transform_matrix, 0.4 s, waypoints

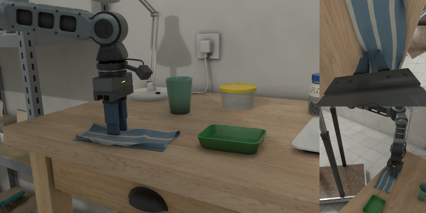R 553 -575 814, 0 0 -100, -84 54 0, 24. Camera -199 -550 1042, 96 -16 -24, -18 -98 -5
matrix: -0.543 -0.840 -0.003 0.553 -0.840 0.543 -0.002 -0.575 0.003 0.002 -1.000 0.814; gripper: 0.024

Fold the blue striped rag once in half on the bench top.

matrix: -0.543 -0.839 -0.004 0.546 -0.839 0.543 -0.002 -0.581 0.004 0.002 -1.000 0.827; gripper: 0.028
